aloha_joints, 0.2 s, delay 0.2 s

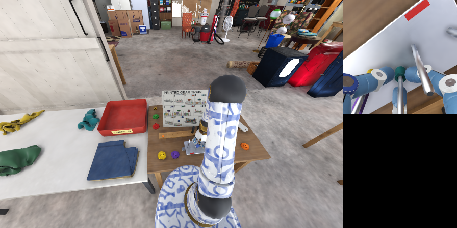R joints 9 30 -9 130 13 20 -52, 391 -100 45, 0 0 -100, 91 41 0, 17, tips 0 -16 146, 13 8 147, -16 9 146. Torso joints 596. Base. Camera 19 142 779, 68 -8 -73, -11 -99 0
[0.158, 0.532, -0.151, 2.266, 0.219, 0.357, -0.913, 0.12, 0.000, -0.016, 0.146, 0.013, 0.008, 0.147, -0.016, 0.009, 0.146, 0.596, 0.000, 0.000, 0.000]

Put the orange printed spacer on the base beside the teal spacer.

[0.105, 0.382, -0.211, 2.261, 0.159, 0.513, -0.858, 0.22, 0.000, -0.023, 0.146, 0.020, 0.012, 0.147, -0.021, 0.012, 0.146, 0.596, 0.000, 0.000, 0.000]
